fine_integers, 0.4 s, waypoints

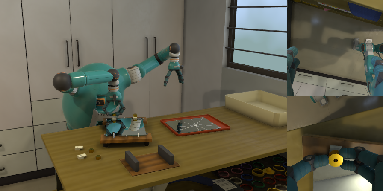R 360 -87 67, 0 0 -100, 39 92 0, 15, tips 0 -18 129, 12 15 131, -12 15 131. L 270 450 171, -1 0 -100, 0 -100 0, 126, tips 0 75 145, 12 -74 147, -12 -74 147. Base. Camera 1829 -1001 640, -77 59 -26, 61 79 0
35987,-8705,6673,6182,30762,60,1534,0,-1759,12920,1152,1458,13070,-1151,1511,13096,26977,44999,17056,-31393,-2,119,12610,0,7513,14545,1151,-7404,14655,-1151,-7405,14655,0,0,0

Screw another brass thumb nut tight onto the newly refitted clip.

35967,-8716,6383,6185,30770,59,55,0,-1246,12681,1151,919,12802,-1152,961,12802,26958,44970,17077,-31393,0,119,12610,0,7513,14545,1151,-7404,14655,-1152,-7405,14655,-3,2,-1
